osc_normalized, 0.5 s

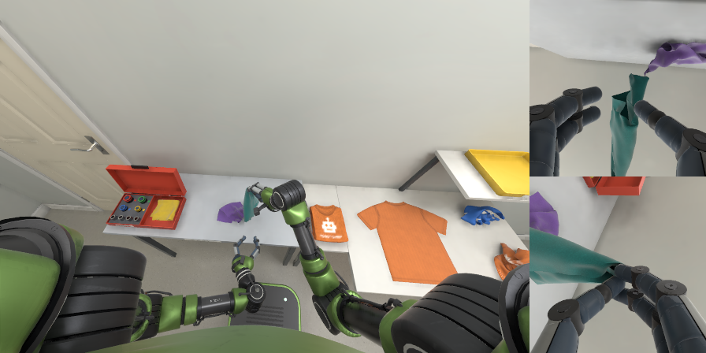R 480 87 336, 56 69 -45, 27 36 89, 0, tips 0 -1 145, 12 5 148, -12 -1 145. L 344 99 115, 95 -8 -31, 9 100 0, 34, tips 0 26 145, 12 -25 147, -12 -25 147. Base. Camera 105 7 951, 59 5 -81, 8 -100 0

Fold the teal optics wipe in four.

[0.074, 0.007, 0.001, -0.228, -0.117, 0.089, 1.00, 0.000, 0.000, 0.000, 0.000, 0.000, 0.000, 0.000, 0.000, 0.000, 0.000, 0.000, 0.000, 0.000, 0.000, 0.000, 0.46, 0.000, 0.000, 0.000, 0.000, 0.000, 0.000, 0.000, 0.000, 0.000, 0.000, 0.000, 0.000]
